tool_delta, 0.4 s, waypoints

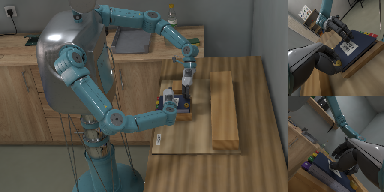R 5 1197 1638, 8 70 71, 7 -71 70, 20, tips 15 30 124, 24 64 126, 6 65 125. L 98 1205 1674, 1 100 1, 17 -1 99, 17, tips 16 -29 124, 25 -61 125, 7 -61 126. Base. Camera 2138, -6 58 81, 99 10 0

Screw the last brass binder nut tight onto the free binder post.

R500493504502500500520t498479502i500500500m500500500 L499500500500501443512t500508500i500491500m500491499 B500500500
